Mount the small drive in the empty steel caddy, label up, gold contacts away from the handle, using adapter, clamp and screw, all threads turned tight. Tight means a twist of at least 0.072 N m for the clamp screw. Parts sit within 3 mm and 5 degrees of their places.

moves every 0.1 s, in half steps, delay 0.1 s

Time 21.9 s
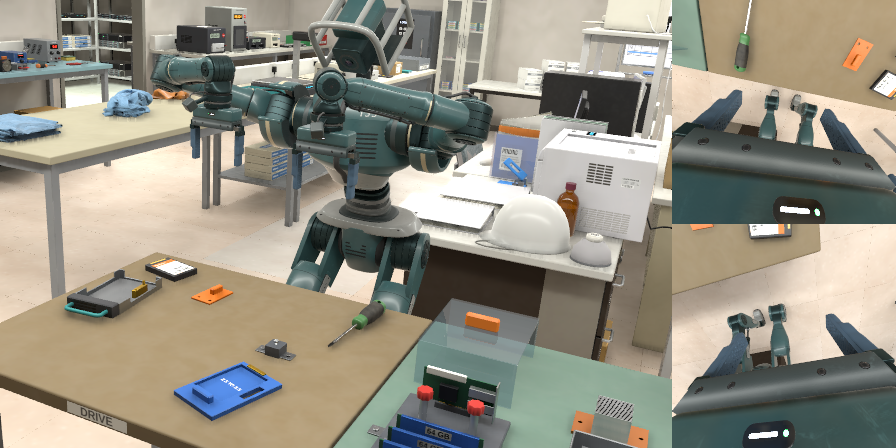C518 R431601671500600500410500544110e389558732 L496596601500600500410500543110e569558614

hold
B501500503
B504501510
B508502520
B512502530
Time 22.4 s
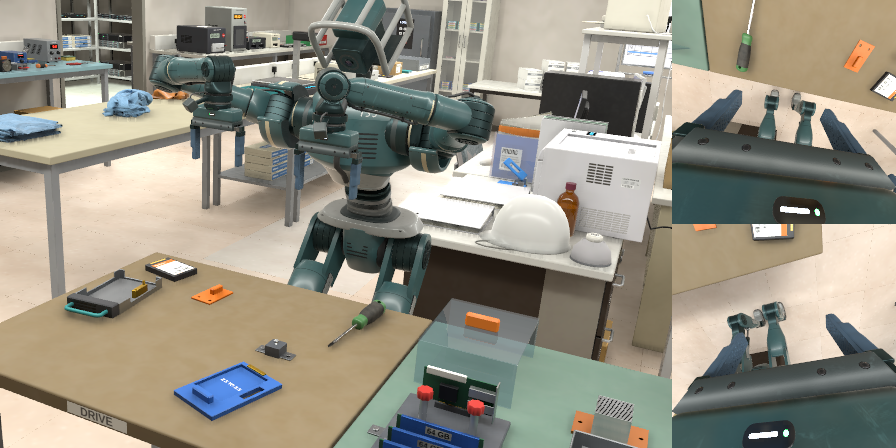C518 R431601669500600500409500542110e389558730 L498596600500600500409500542110e570558614

B516503540
B519504549
B522505558
B524506565
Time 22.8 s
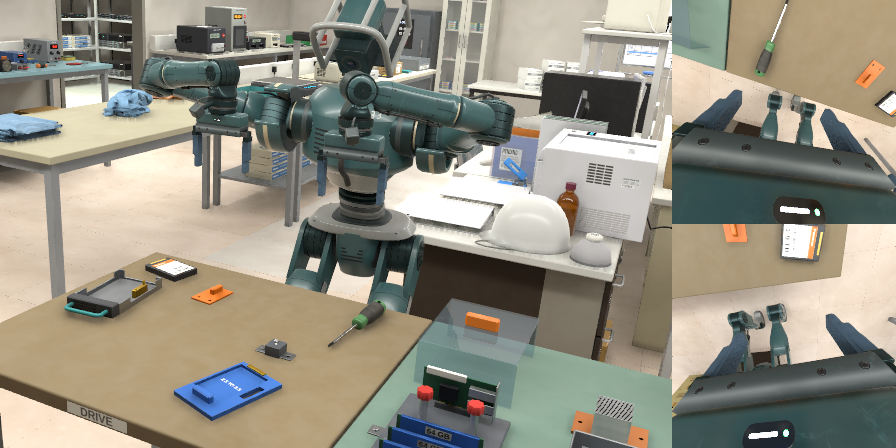C518 R437601651500600500405500530110e388558709 L512596591500600500405500530110e580557614

B527506570
B529507575
B530507579
B531508581
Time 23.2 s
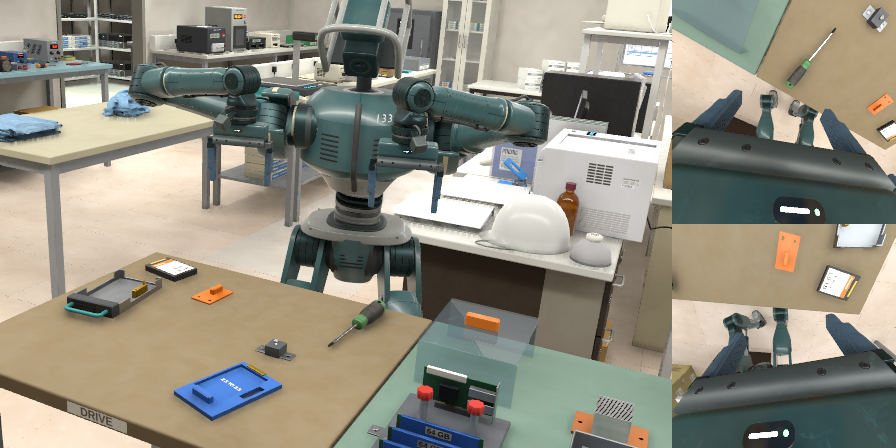C518 R453601623500600500400500509110e391558671 L538596580500600499400500509110e599558617

B531508582
B531508581
B530508580
B529507577
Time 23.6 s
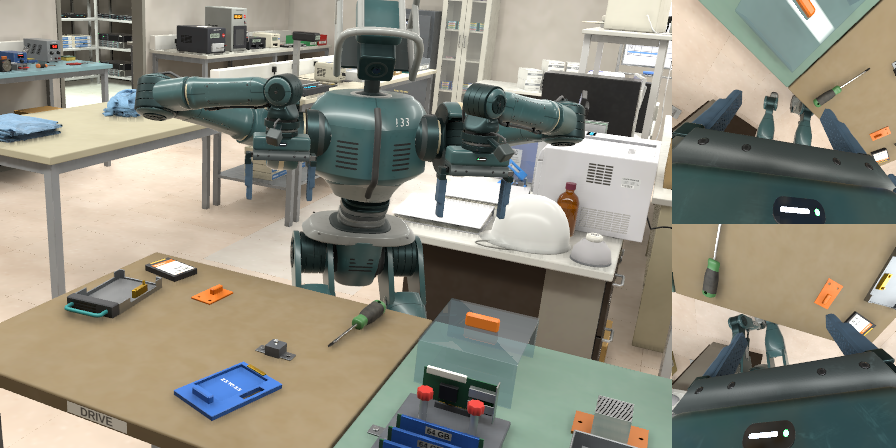C518 R477601596500600501401500485110e406558628 L570596575500600499401500485110e621558626

B527507573
B526506567
B523505560
B520504552
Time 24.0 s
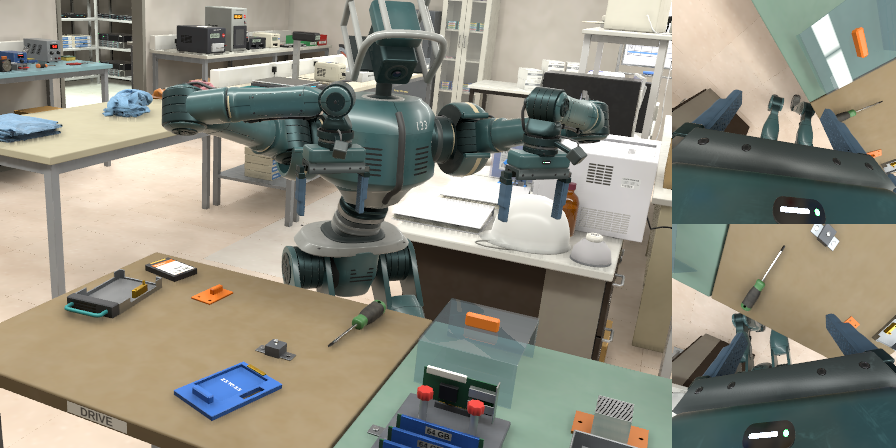C518 R503601578500600500406500465110e427558594 L599596578500600499407500464110e638558638

B517504544
B514503535
B510502526
B505501515
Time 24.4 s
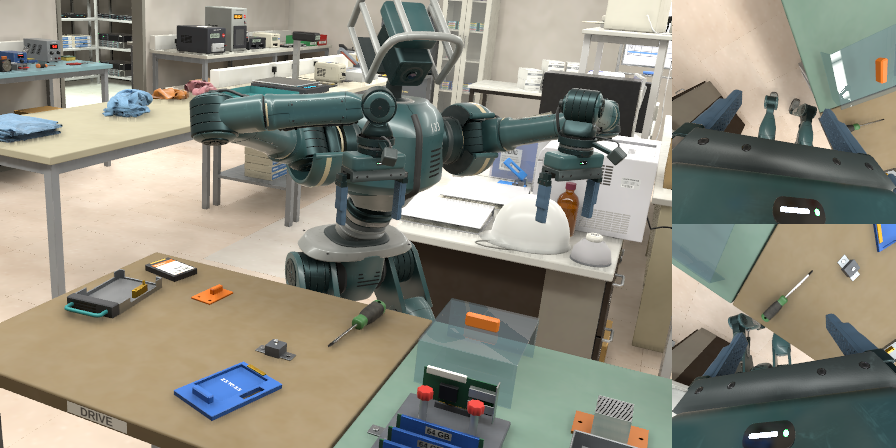C518 R519601571500600500412500453110e444558575 L615596581500600499412500453110e647558647

hold
hold
hold
hold
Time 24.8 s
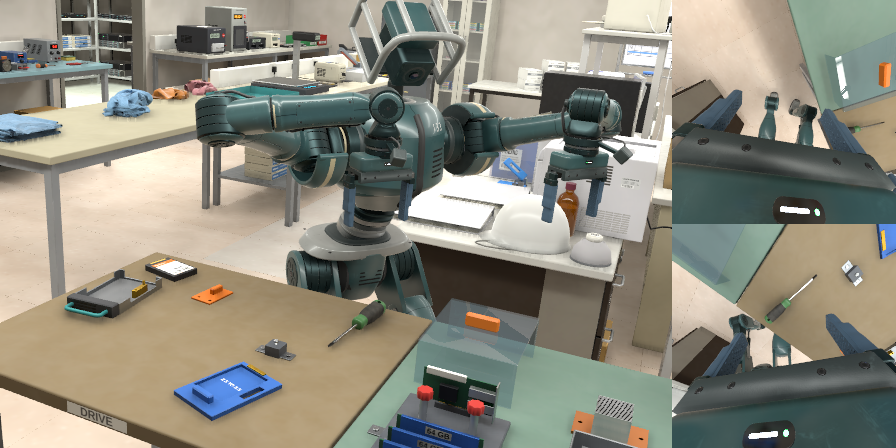C518 R521601570500600500412500452110e448558571 L616596582500600499412500452110e648558649

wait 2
R502498494501504498500
R506496481499514496500
R512494464498524493500e504510495
R514492444499536491500e505516491
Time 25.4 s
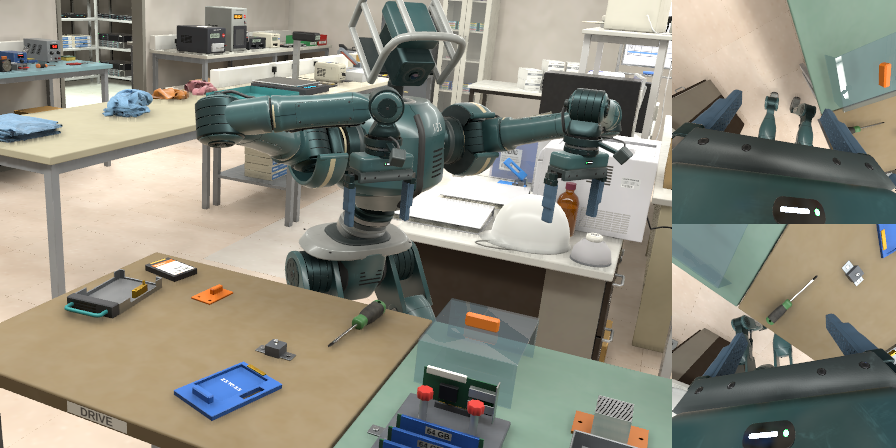C518 R522601568501600500410501456110e448558571 L616596582500600499412500452110e648557649

R513492427499548489500e506522489
R510492411498560487500e504528489
R504494396501570485500e506532487
R493500384503580484500e506530489
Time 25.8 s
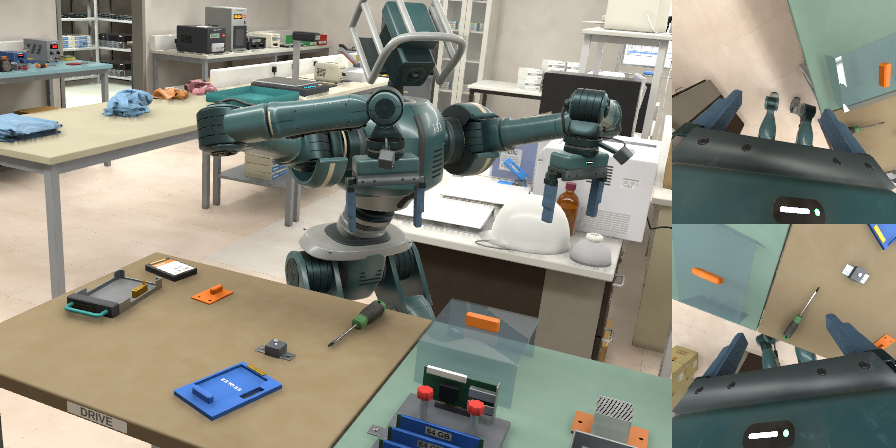C518 R525599553509600498401508488110e449562569 L616596582500600499412500452110e648558649

R478508375503588484500e503534490
R460518369505596485500e501540492
R440532369508600488500e500542494
R421544375511604491500e499544496
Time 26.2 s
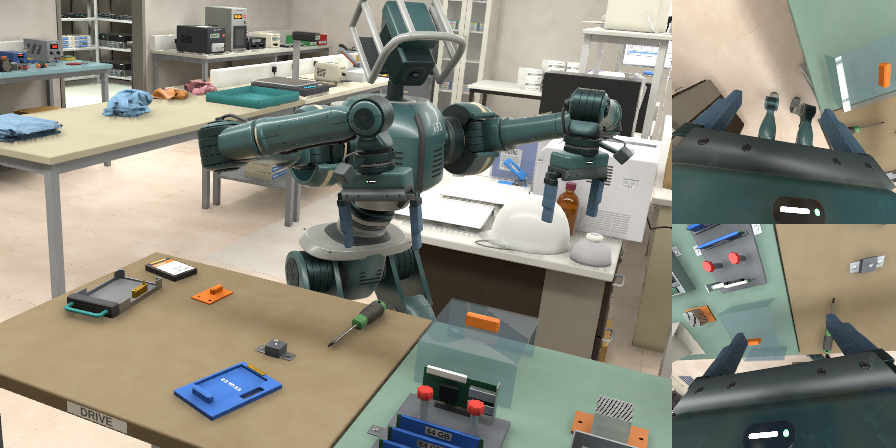C518 R521600528517598493415518549110e450570567 L616596582500600499412500452110e648557649

R404556387513604494500e499544496
R391568402514602496500e499544496
R379576419515600501500e496538501
R377578439515594505500e497538503 Le499504497
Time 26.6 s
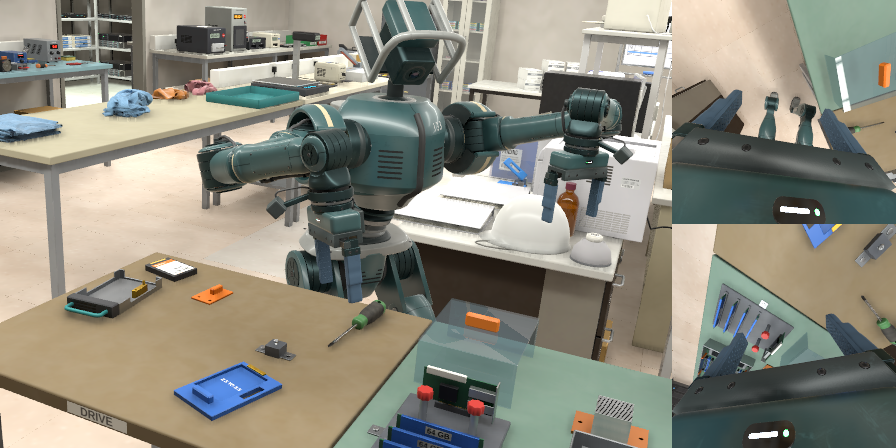C518 R502612503515598490473513595110e451579566 L616596582500600499412500452110e648557649

R379576459515586507500e496536505
R386574476513578506500e494532504
R397568488512568508500e496528505
R415556498510554508500e494518506
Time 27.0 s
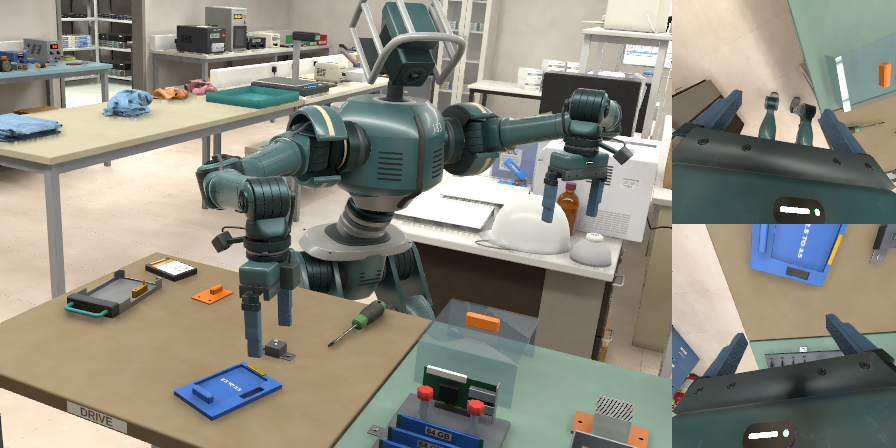C518 R476628494506600495536503593110e450586566 L616596582500600499412500452110e648558649

R434544504508540507500e496518505
R454528504504528506500
R478516503503514503500
hold
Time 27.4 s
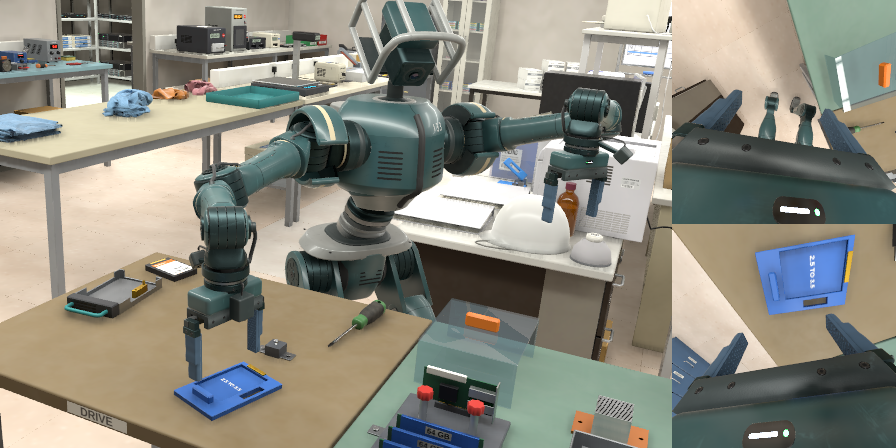C518 R462637494501600500564500577110e450590567 L616596582500600499412500452110e648558649

R500500500
hold
hold
R489510509500502500460
R475522519498504499460
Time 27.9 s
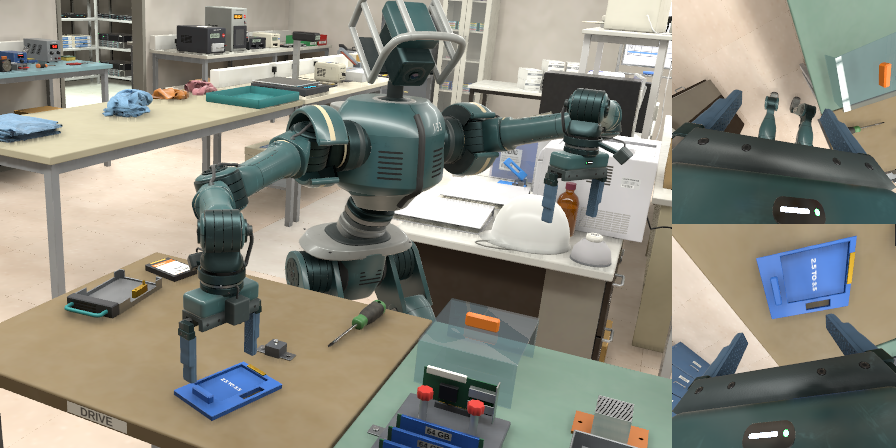C518 R461638494500600500565500576110e450590567 L616596582500600499412500452110e648558649

R462536526498506499460
R460544527500506500460
R472542520500506500460
R486532510500502500460
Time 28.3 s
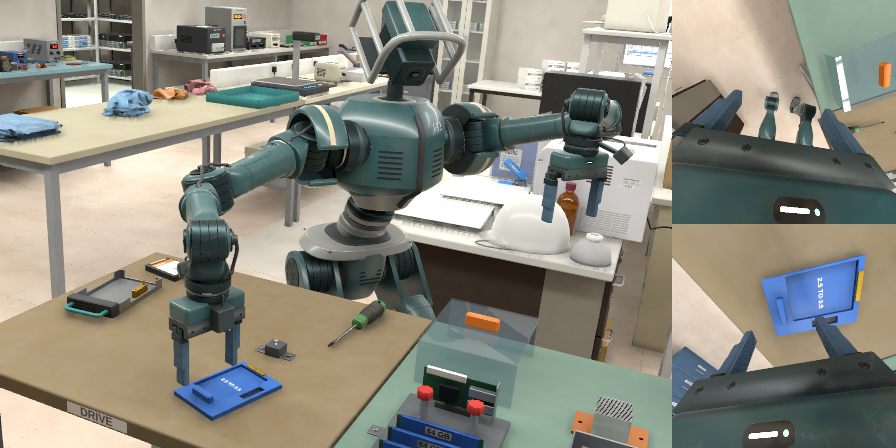C518 R454645498500600500568500574079e442592572 L616596582500600499412500452110e648558649

R497518503500500500460
hold
hold
hold
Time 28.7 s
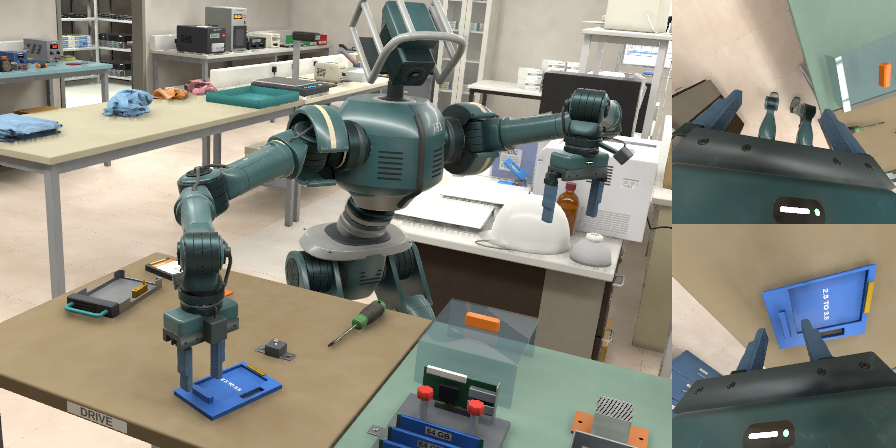C518 R452649500500600500569500573043e440593574 L616596582500600499412500452110e648558649

hold
R501514498
R503528499
R502532501
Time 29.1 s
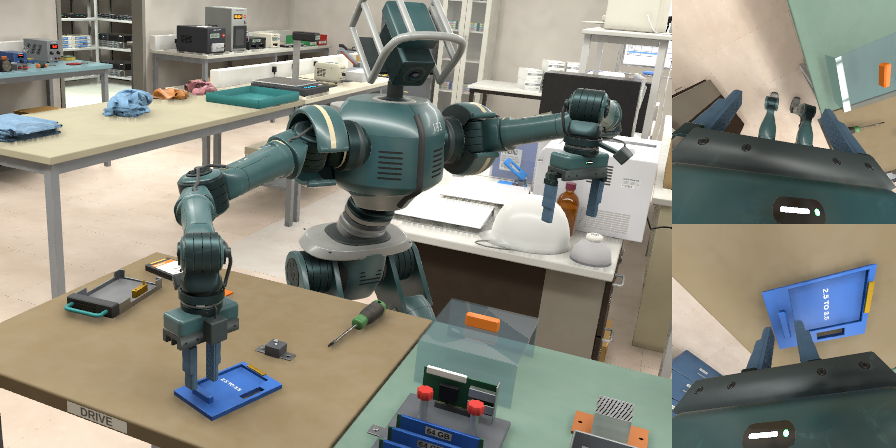C518 R452650500500600500569500573030e440593574 L616596582500600499412500452110e648558649

R500526500
R500516500
hold
hold
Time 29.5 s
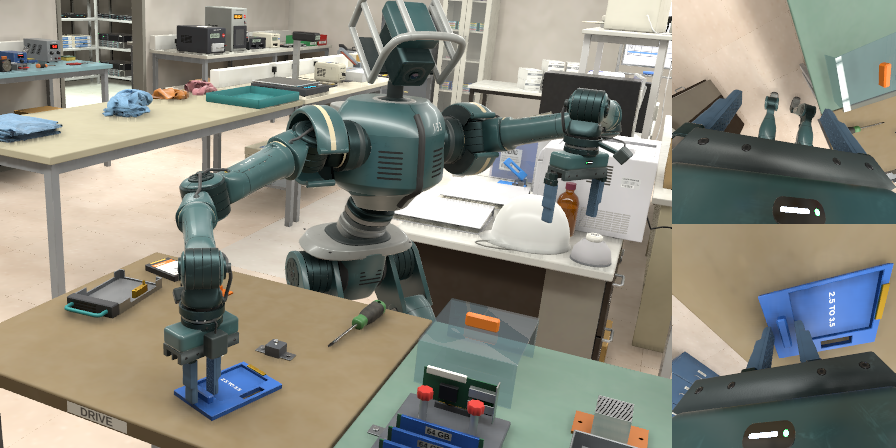C518 R452656500500600500569500573030e441595573 L616596582500600499412500452110e648558649

R500500500500500500470
hold
hold
hold
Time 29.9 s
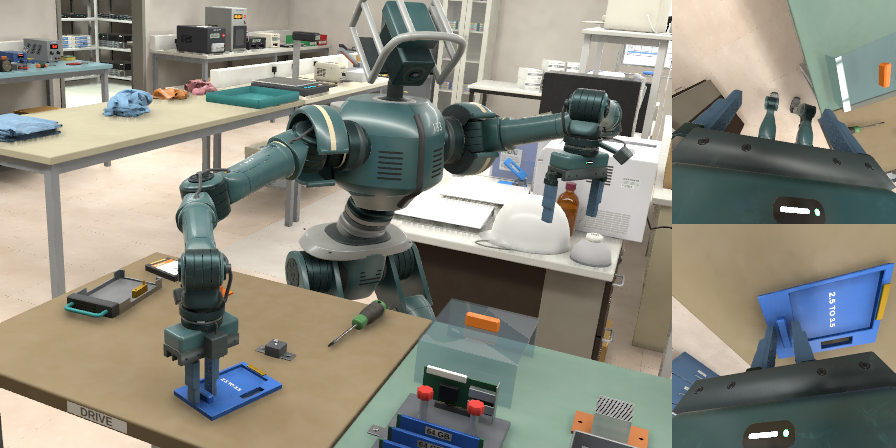C518 R452656500500600500569500573017e441595574 L616596582500600499412500452110e648558649

hold
hold
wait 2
R500480500
R500460500
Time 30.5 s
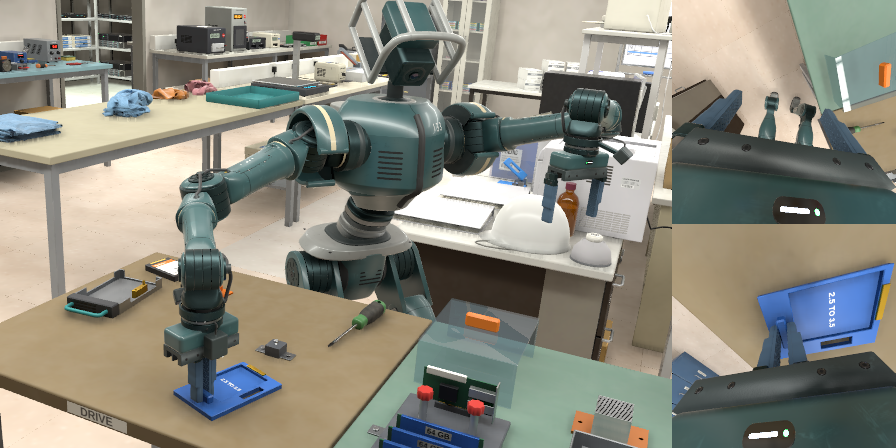C518 R452656500500600500569500573011e441595574 L616596582500600499412500452110e648558649

R500440500
R500434500
R500444500
R500462500
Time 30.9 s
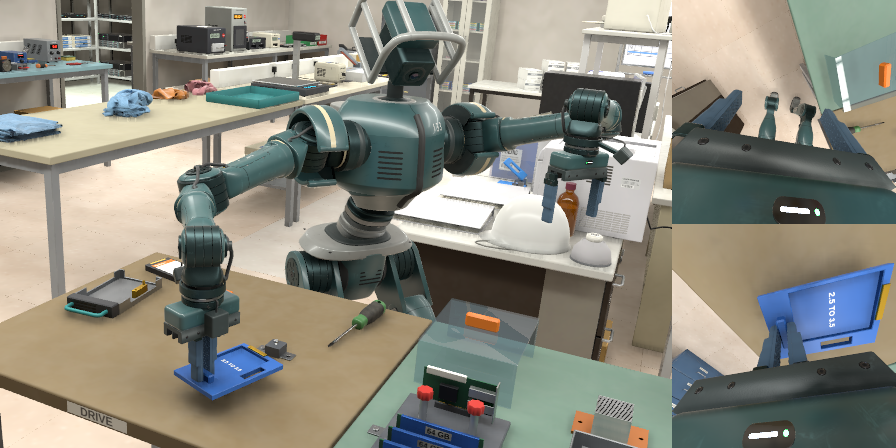C518 R452645500500600499569500573011e440592574 L616596582500600499412500452110e648558649

R500482500
hold
R500500500
hold
B499500499
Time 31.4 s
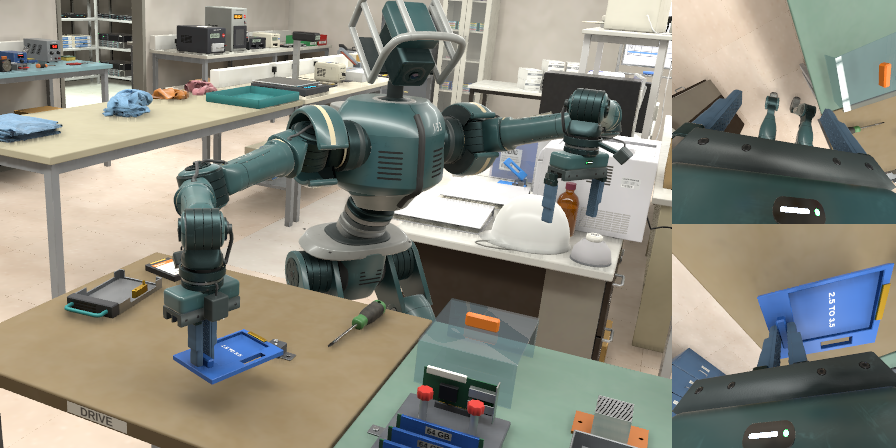C518 R452640500500600500569500573011e440590573 L616596582500600499412500452110e648558649

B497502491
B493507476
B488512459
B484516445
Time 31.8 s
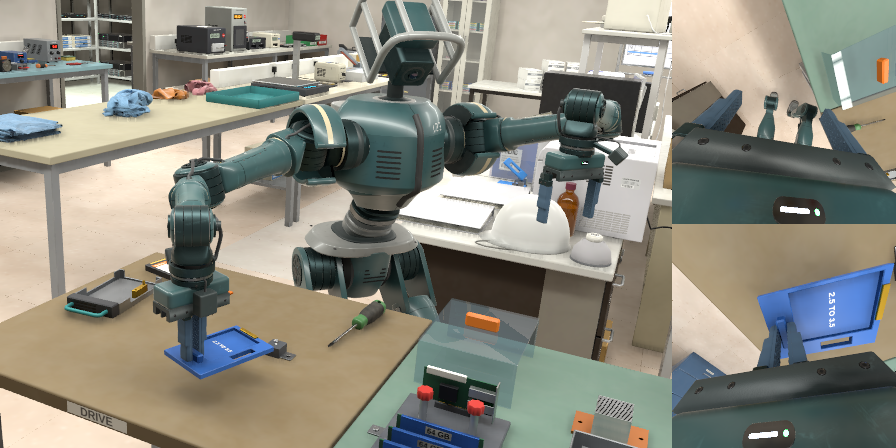C518 R445640506500600500572500570011e438590578 L613596581500600500410500456110e648558647

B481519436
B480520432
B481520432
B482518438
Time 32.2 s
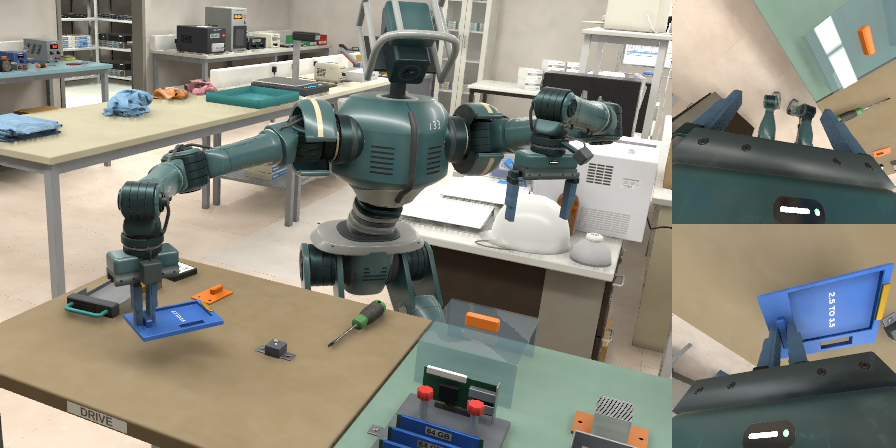C518 R419640536500600500584500555011e425590606 L597596578500600500404500473110e644558637

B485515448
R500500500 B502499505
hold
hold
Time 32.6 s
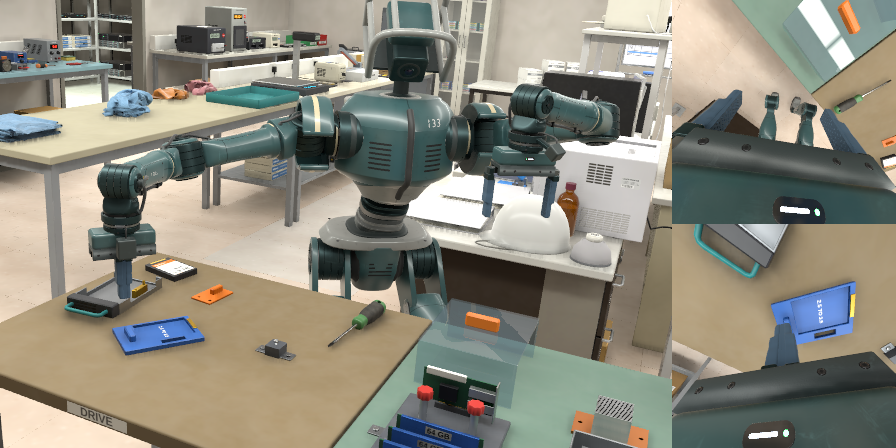C518 R410639549501600498587500549000e420590627 L592595579500600499402500480110e641558630

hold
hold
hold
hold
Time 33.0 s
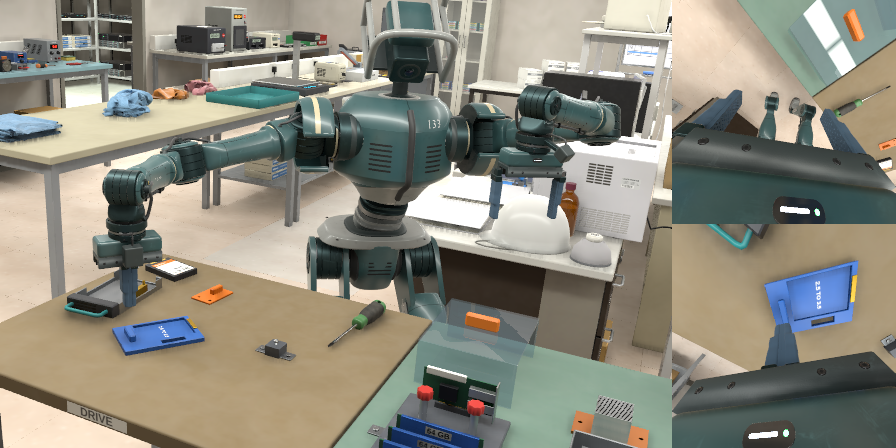C518 R411640546500600500587500549000e421590620 L592596578500600499402500480110e642558632

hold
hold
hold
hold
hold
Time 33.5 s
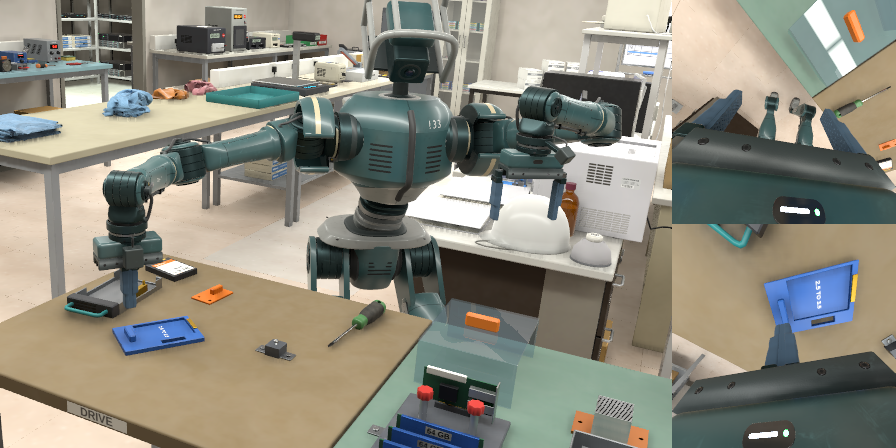C518 R411640546500600500587500549000e421590620 L592596577500600499402500479110e642558632

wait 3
R499512504500500500530
R496524505
R496536507
R496540507
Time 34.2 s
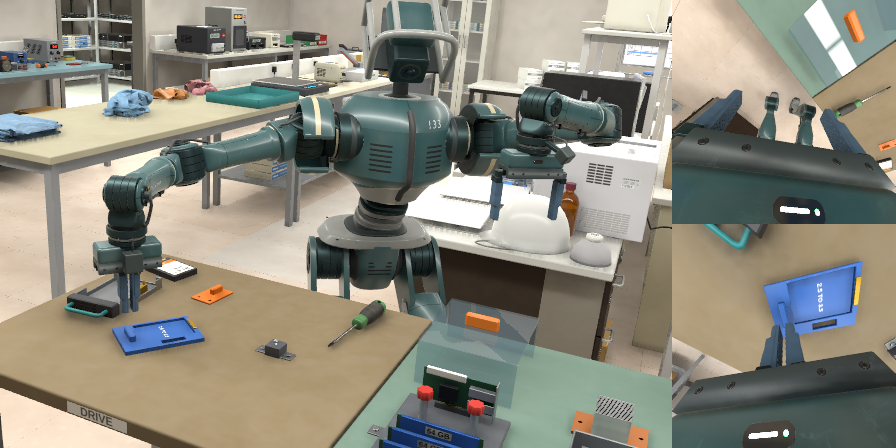C518 R411643547500600500587500549011e421591621 L592596577500600499402500479110e642558632

R497534503500502500500
R499522502
R502512501
hold
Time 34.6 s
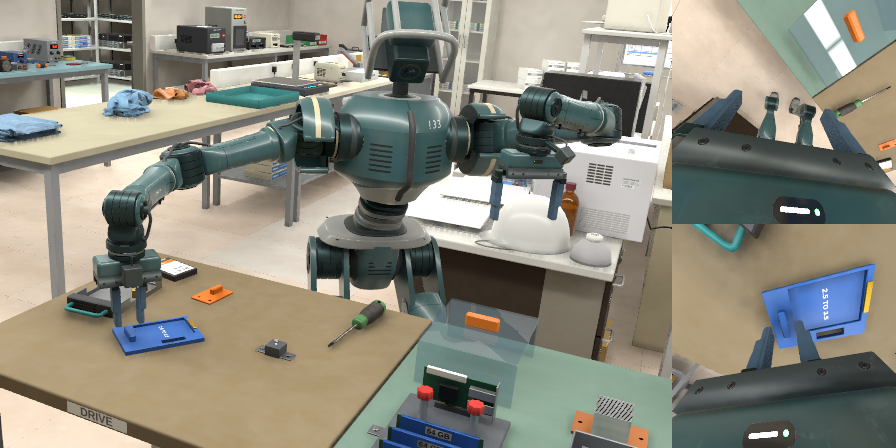C518 R410649548500600500587500549030e421593622 L592596577500600499402500479110e642558632

hold
hold
R500512500
R501526498
R501532498
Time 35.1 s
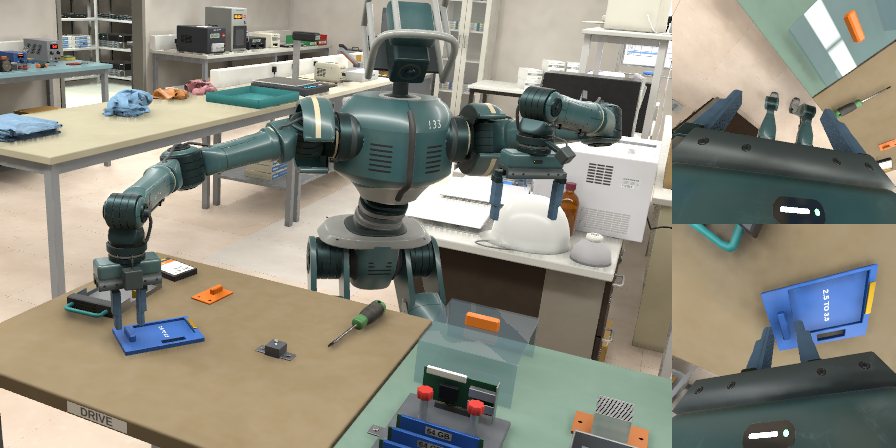C518 R410651548500600500587500549030e421593622 L592596577500600499402500479110e642558632

R500526500
R500514500
hold
hold
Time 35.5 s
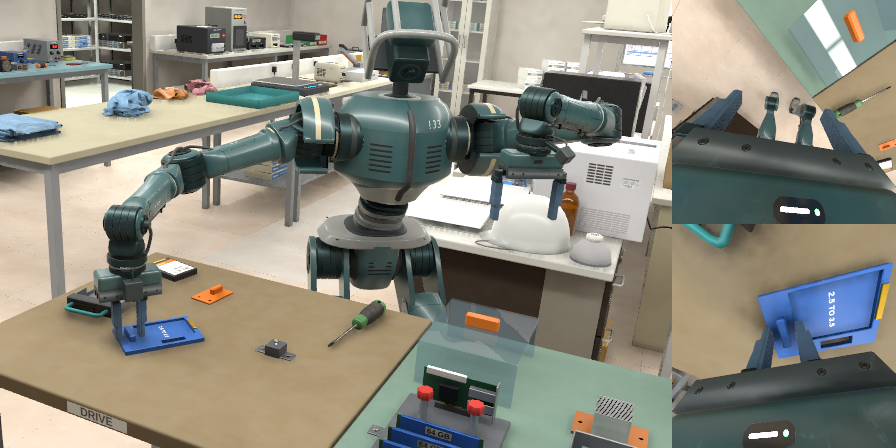C518 R411656547500600500587500549030e421595621 L592596577500600499402500479110e642558632

R500500500500500500470
hold
hold
hold
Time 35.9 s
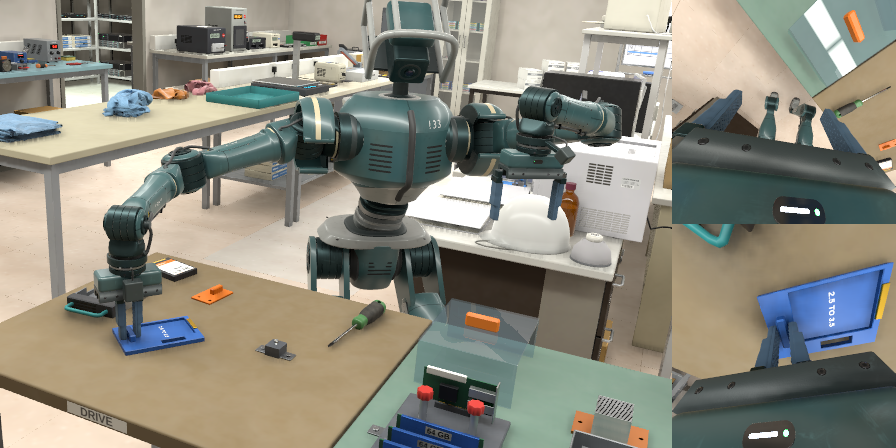C518 R411656547500600500587500549012e421595621 L592596577500600499402500479110e642558632

hold
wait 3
R500482500
R497464503500498500500
R491446516501492498500
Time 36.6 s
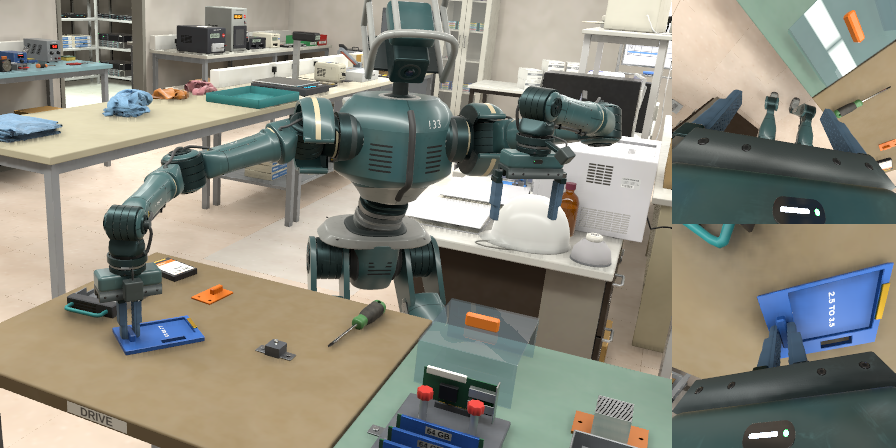C518 R411655547500600500587500549011e421595621 L592596577500600500402500479110e642558632

R481440532501482498500
R466458554499470496500
R456482572500462494500
R451498581498458493500
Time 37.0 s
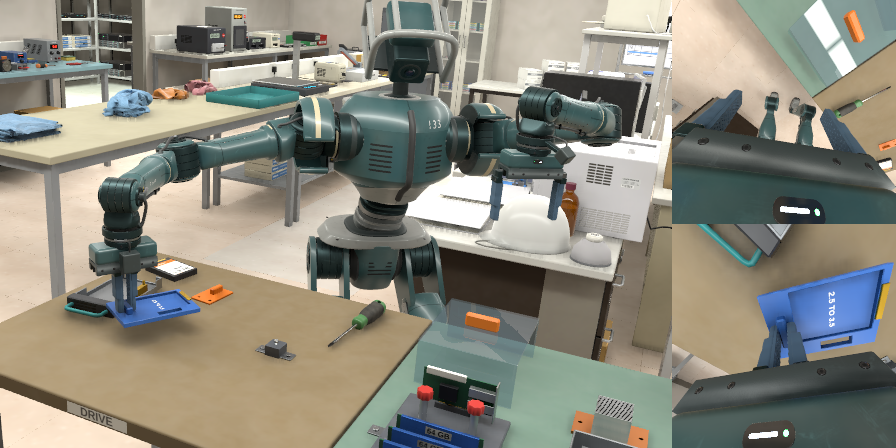C518 R407644554501600500580499560011e416590628 L593596577500600500402500479110e642558632

R452500583497456495500
R452498583497456495500
R453498581498456493500
R456500572498460493500
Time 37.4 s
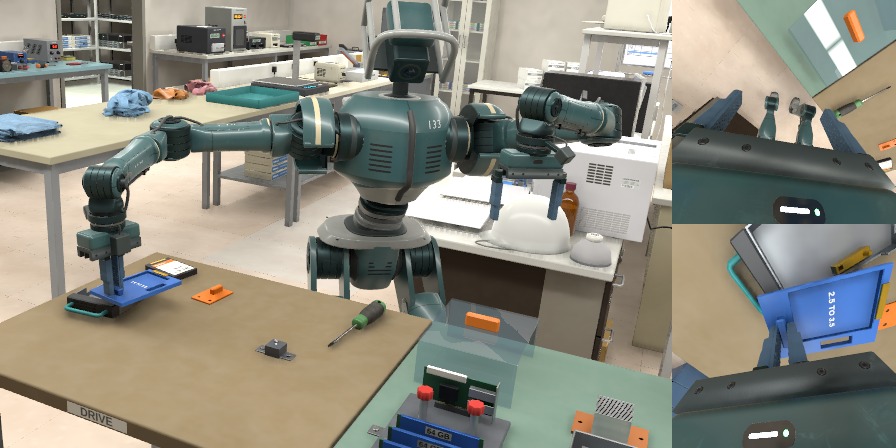C518 R396644571505600499557497582011e409581644 L592596577500600500402500479110e642558632

R463502562497468495500
R473506544499478497500
R483510526500486500500
R492508510
